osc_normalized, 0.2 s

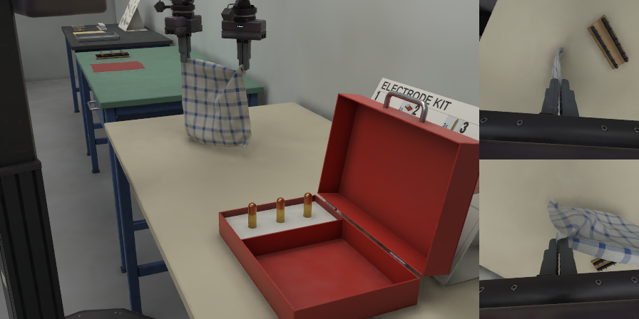R 504 -93 1077, 2 3 -100, -54 84 2, 2. L 439 117 1077, -1 0 -100, 95 31 -1, 3. Base. Camera -304 -1238 1333, 53 77 -35, 82 -57 -1

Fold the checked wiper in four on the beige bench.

[0.051, -0.117, 0.046, -0.017, 0.006, -0.060, 1.00, 0.198, -0.075, 0.042, -0.001, -0.003, -0.175, 0.98, 0.000, 0.000, 0.000]
